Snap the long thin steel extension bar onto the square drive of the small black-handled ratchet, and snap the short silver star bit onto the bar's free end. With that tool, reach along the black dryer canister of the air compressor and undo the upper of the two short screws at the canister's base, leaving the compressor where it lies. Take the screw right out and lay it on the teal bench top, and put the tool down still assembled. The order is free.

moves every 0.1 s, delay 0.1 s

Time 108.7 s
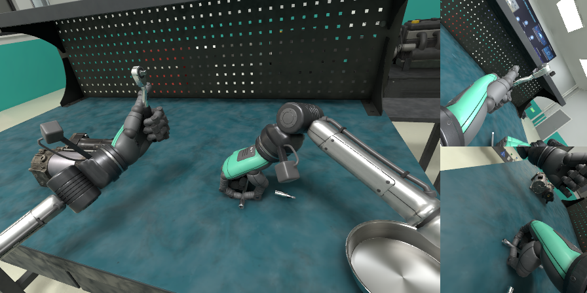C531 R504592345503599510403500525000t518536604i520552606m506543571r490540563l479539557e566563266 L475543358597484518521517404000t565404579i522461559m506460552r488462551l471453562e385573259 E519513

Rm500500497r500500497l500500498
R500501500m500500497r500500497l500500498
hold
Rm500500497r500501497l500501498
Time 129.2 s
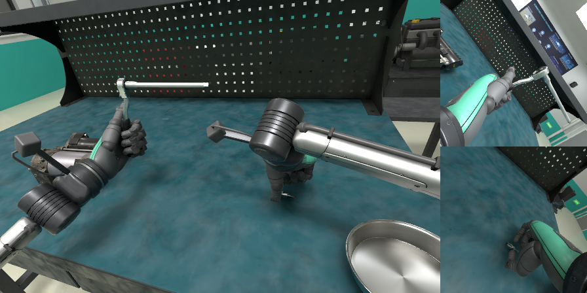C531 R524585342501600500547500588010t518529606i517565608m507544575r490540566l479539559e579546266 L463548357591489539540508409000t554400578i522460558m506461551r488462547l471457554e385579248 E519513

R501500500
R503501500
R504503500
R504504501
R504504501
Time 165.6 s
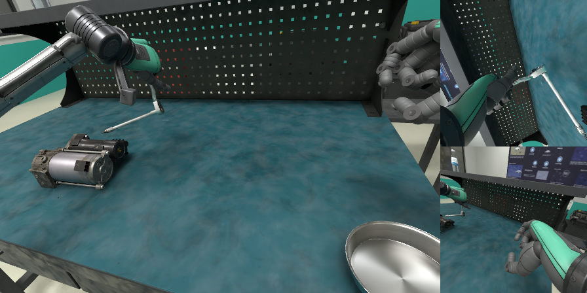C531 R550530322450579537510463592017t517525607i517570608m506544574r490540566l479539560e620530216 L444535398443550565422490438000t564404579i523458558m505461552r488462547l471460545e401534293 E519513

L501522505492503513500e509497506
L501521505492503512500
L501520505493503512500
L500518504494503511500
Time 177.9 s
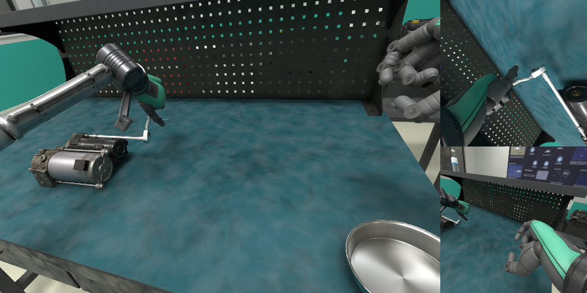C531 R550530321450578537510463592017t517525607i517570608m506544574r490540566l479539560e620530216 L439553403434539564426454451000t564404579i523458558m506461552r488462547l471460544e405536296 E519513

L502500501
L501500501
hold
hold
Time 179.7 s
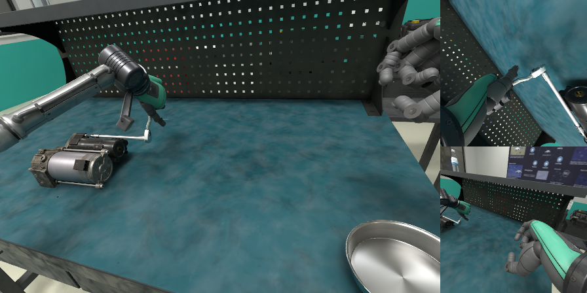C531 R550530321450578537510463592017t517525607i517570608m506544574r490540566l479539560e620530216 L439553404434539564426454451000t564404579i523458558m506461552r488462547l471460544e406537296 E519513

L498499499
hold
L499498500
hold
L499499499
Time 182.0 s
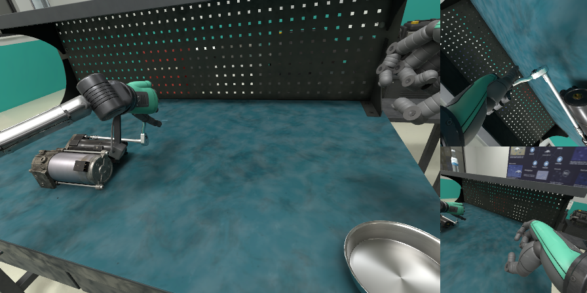C531 R550530322450578537510463592017t517525607i517570608m506544574r490540566l479539560e620530217 L437550397439524576421476444000t564404579i523459557m506461552r488462547l471459544e392540285 E519513

L493505492513501496500
L493505492513501496500
L493506492513501496500
L493506492514501496500
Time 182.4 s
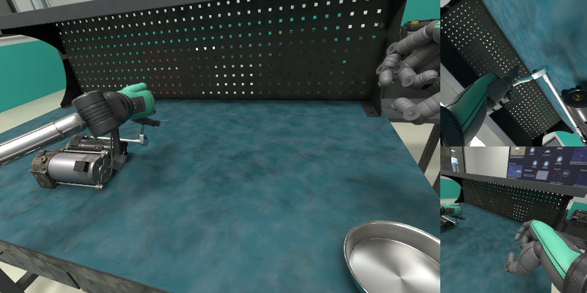C531 R550530322450578537510463592017t517525607i517570608m506544574r490540566l479539560e620530217 L436549394440515579420488441000t564404579i523459557m505461552r488462548l471459545e387542281 E519513

L493506491515501496500
L493506491515502497500
L493506492515502497500
L493506493514501497500
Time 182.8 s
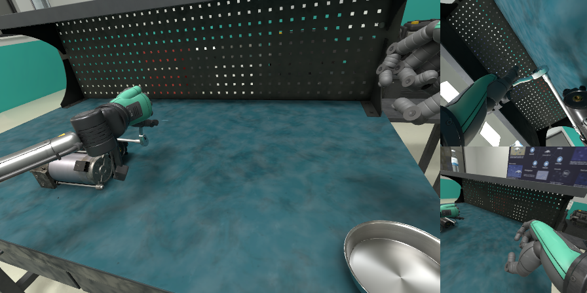C531 R550530322450578537510463592017t517525607i517570608m506544574r490540566l479539560e620530217 L435548391441507580420499441000t564404579i522459557m505461552r488462548l471459545e385543278 E519513

L493505494513501497500
L494504495512501498500
L495503499506501499500
L496502503500501501500
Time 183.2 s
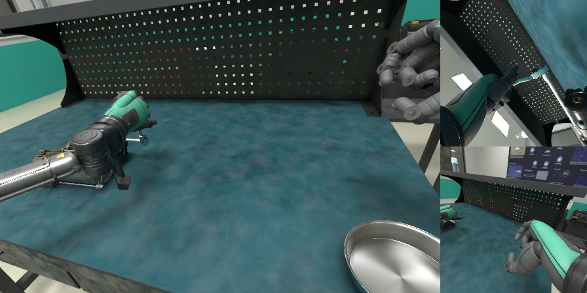C531 R550530321450578537510463592017t517525607i517570608m506544574r490540566l479539560e620530217 L434547387441496581419511442000t564404579i523458557m506461552r488462547l471460544e383544275 E519513

L497501509492500502500
L499501513486500503500
L499501515484500504500
L500501515483501504500
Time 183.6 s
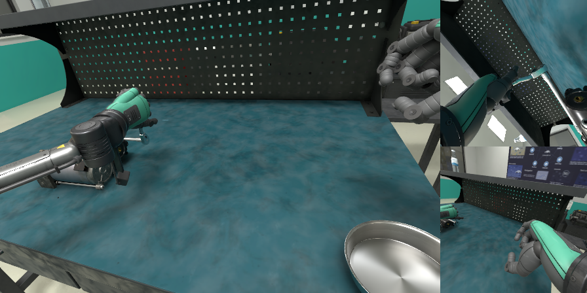C531 R550530321450578537510463592017t517525607i517570608m506544574r490540566l479539560e620530216 L435547390441504580420502441000t564404579i523458558m506461552r488462547l471460544e385543277 E519513

L500502515482501504500
L500503515481501505500e514491516
L500505514481500505500e516490517
L500505513482500504500
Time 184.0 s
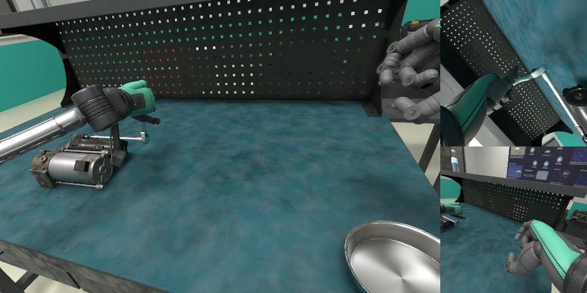C531 R550530322450578537510463592017t517525607i517570608m506544574r490540566l479539560e620530216 L436549396440520577420481443000t564404579i523458557m506461552r488462547l471460544e390541284 E519513

L501507513482500504500
L501506512482501504500
L500505508487501503500
L499503504493501502500
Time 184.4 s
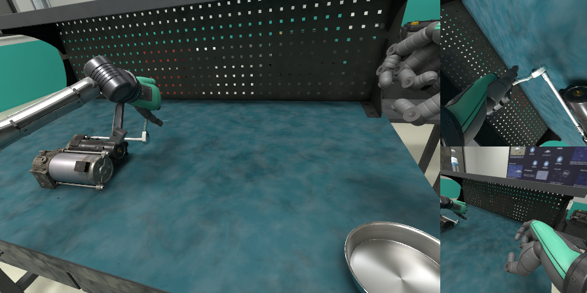C531 R550530322450578537510463592017t517525607i517570608m506544574r490540566l479539560e620530216 L438552402437537569422461451000t564403579i523458557m506461552r488462547l471460544e401537293 E519513

L497500498502501500500
L496497493509500498500
L495497490513500496500
L494497489515501496500
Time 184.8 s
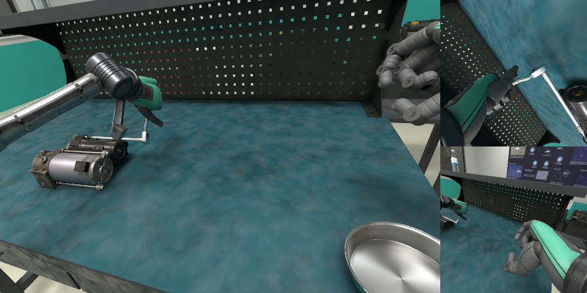C531 R550530322450578537510463592017t517525607i517570608m506544574r490540566l479539560e620530216 L437552401438535570422463449000t564403579i523458557m506461552r488462547l471460544e399538292 E519513

L494498488516501496500
L494500487516501496500
L493501487516501496500
L493501488516501496500
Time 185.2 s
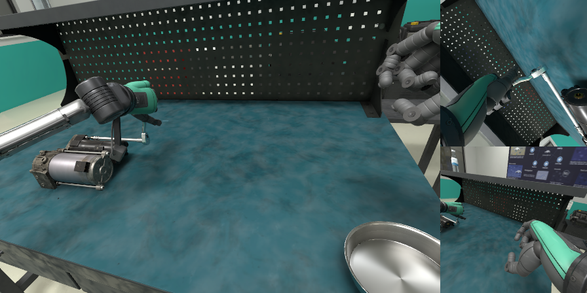C531 R550530322450578537510463592017t517525607i517570608m506544574r490540566l479539560e620530216 L436549397440521577420480443000t564404579i523458557m506461552r488462547l471460544e391541284 E519513

L493501488516500496500
L492502488516500496500
L492502489516501496500
L493502490514501496500
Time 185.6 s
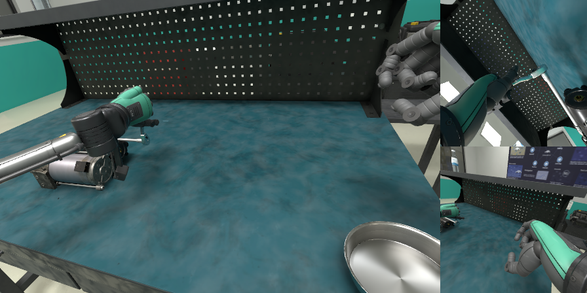C531 R550530322450578537510463592017t517525607i517570608m506544574r490540566l479539560e620530217 L435548391441505581419500441000t564404579i523458558m506461552r488462547l471460544e385543278 E519513

L494502494509501497500
L496502499503500499500
L497502505495500502500
L499501511488500503500
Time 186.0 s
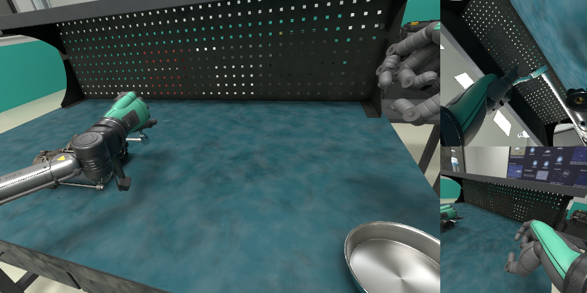C531 R550530322450578537510463592017t517525607i517570608m506544574r490540566l479539560e620530217 L434547388442496581419511442000t564404579i523458558m506461552r488462547l471460544e383544275 E519513

L499501514483500504500
L500501515482500505500
L500502515482500505500e512492516
L500503515481500504500
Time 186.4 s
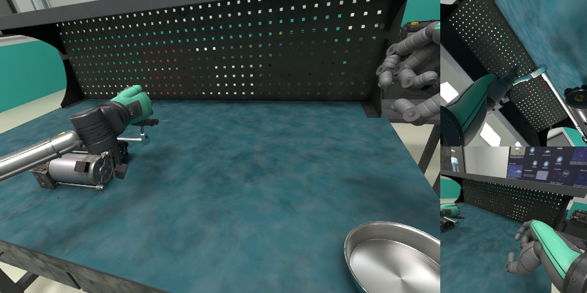C531 R550530322450578537510463592017t517525607i517570608m506544574r490540566l479539560e620530217 L435548393441510580419494441000t564404579i523458558m506461552r488462547l471460544e387543279 E519513

L500504514481500504500
L501505513482501505500
L501506513482501505500
L501505512484500504500
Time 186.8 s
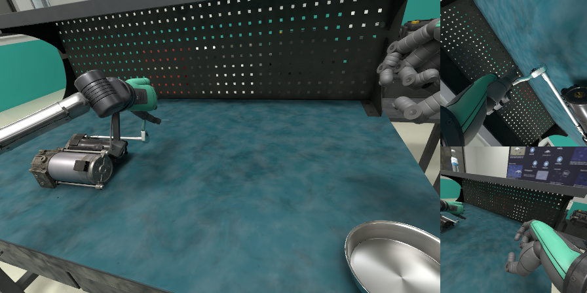C531 R550530321450578537510463592017t517525607i517570608m506544574r490540566l479539560e620530216 L437550399439529574421471446000t564403579i523458558m506461552r488462547l471460544e396539289 E519513

L500504509488500503500
L500503505491501502500
L499501502
hold
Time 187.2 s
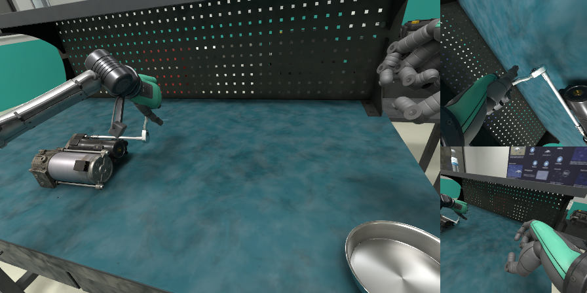C531 R550530321450578537510463592017t517525607i517570608m506544574r490540566l479539560e620530216 L438552402437538568422460451000t564403579i523458558m506461552r488462547l471460544e401537293 E519513

hold
L496496491512500498500
L493492483524500495500
L491493476530501493500
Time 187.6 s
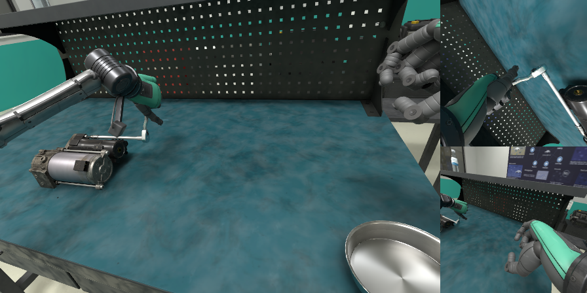C531 R550530321450578537510463592017t517525607i517570608m506544574r490540566l479539560e620530216 L437550400438532572422468447000t564403579i523458557m506461552r488462547l471460544e394539288 E519513

L491497474532501493500
L491500475532501493500
L490502477531501493500
R499500501 L490505478530501493500
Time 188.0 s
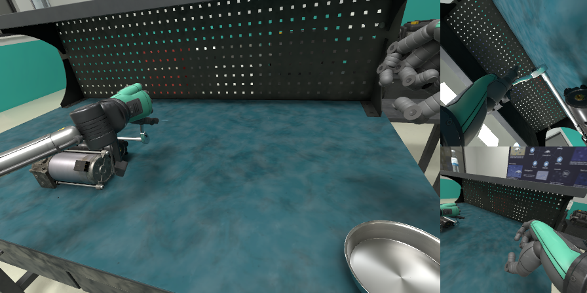C531 R550530321450578537510463592017t517525607i517570608m506544574r490540566l479539560e620530217 L435547391441506580420500441000t564403579i523458558m506461552r488462547l471460544e385543278 E519513

L494505488517501497500
L499502506494500503500
L501499521476499506500e507491512
L503501526469500508500
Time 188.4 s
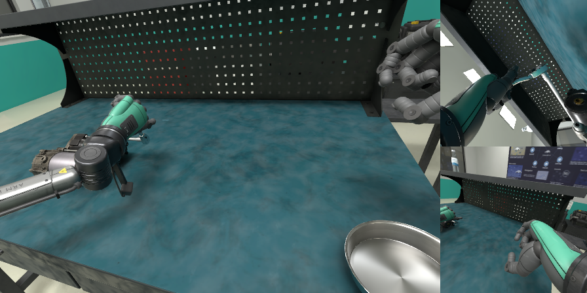C531 R550530322450578537510463592017t517525607i517570608m506544574r490540566l479539560e620530217 L434547386441492581419516443000t564404579i523458558m506461552r488462547l471460544e383544274 E519513

L503503527468500508500
L504505526467500508500
L504508524468500508500
L503508519474501507500
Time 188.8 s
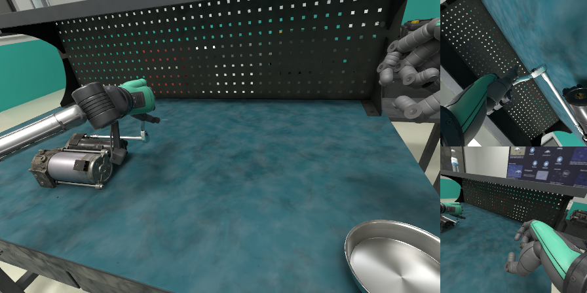C531 R550530321450578537510463592017t517525607i517570608m506544574r490540566l479539560e620530216 L436549398439526574421474444000t564403579i523458558m506461552r488462547l471460544e395538289 E519513

L499502503494501502500
L494495487516501496500
L491493477529501493500
L490497475532501493500
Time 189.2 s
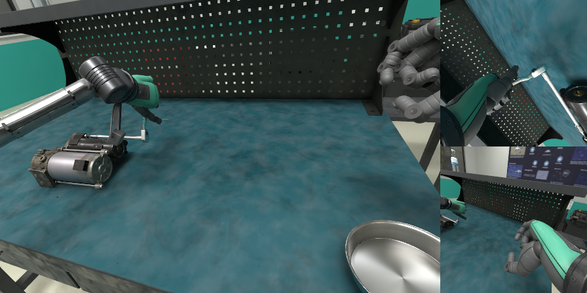C531 R550530321450578537510463592017t517525607i517570608m506544574r490540566l479539560e620530216 L436548397439525575421476444000t564403579i523458558m506461552r488462547l471460544e391540284 E519513

R499500501 L491500476532501493500
L492502480528501494500
L494503487519501496500
L495503492512500498500
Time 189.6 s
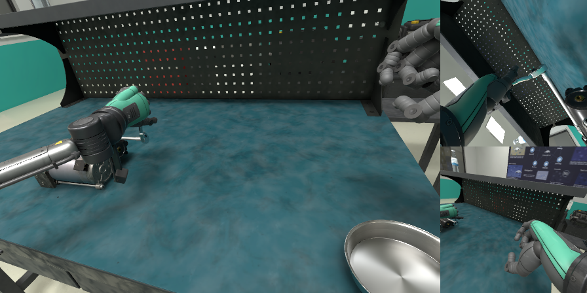C531 R550530322450578537510463592017t517525607i517570608m506544574r490540566l479539560e620530217 L434546389441500581419507442000t564404579i523458558m506461552r488462547l471460544e384543275 E519513

L495504494510500498500
L495504494510500498500
L495504494510500498500
hold
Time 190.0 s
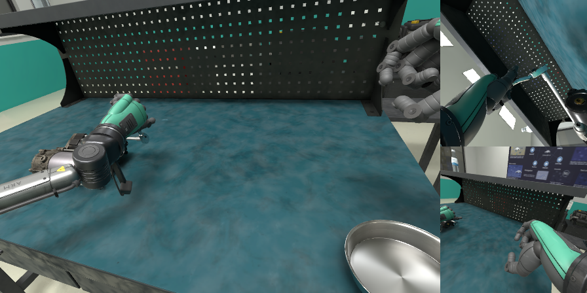C531 R550530322450578537510463592017t517525607i517570608m506544574r490540566l479539560e620530217 L433547384442488580419521445000t564404579i523458557m506461552r488462547l471460544e382544273 E519513

L498502504498499501500
L499500508493499502500
L499500509491500503500
L499500509490500503500
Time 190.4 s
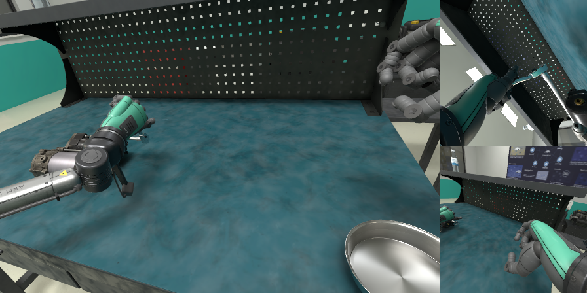C531 R550530321450578537510463592017t517525607i517570608m506544574r490540566l479539560e620530217 L434547385442489580419520444000t564404579i523458557m506461552r488462547l471460544e382544273 E519513

L499499509490500503500
L499500509490500502500
L499501509490500502500
L500502509489500503500
